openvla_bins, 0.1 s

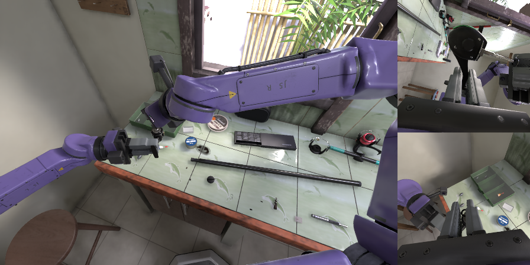R -125 -55 474, -57 1 82, 66 -58 47, 14. L -128 39 510, 100 -4 4, 0 -73 -68, 14. Base. Head -9 50. Camera 658, 0 -64 -77

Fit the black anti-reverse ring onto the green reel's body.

128 131 132 128 128 128 30 128 128 128 128 128 128 0 128 128 128 128 128
